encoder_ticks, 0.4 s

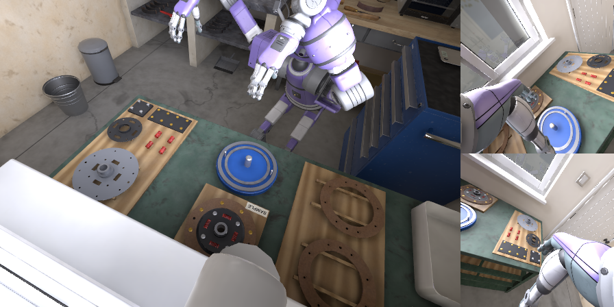R joints 45 124 34 92 117 -84 20, 466 -353 291, 0 0 -100, 100 0 0, 96, tips 15 -12 123, 21 106 124, 4 106 125, -13 107 122. L joints 164 17 -61 74 77 -115 52, 547 55 326, 0 0 -100, -100 0 0, 96, tips 15 12 123, 21 -106 124, 4 -106 125, -13 -107 122. Torso joints 177. Base. Camera 1053 323 730, -49 -34 -80, -65 75 7
2554,3456,2429,3100,3385,1088,2277,96,15,-12,123,21,106,124,4,106,125,-13,107,122,3909,2245,1355,2888,2926,738,2645,96,15,12,123,21,-106,124,4,-106,125,-13,-107,122,177,0,0,2048

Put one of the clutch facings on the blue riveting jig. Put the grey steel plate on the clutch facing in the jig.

2545,3458,2429,3095,3385,1093,2273,96,15,-12,123,21,106,124,4,106,125,-13,107,122,3907,2242,1352,2879,2923,742,2640,96,15,12,123,21,-106,124,4,-106,125,-13,-107,122,177,9,-3,2061
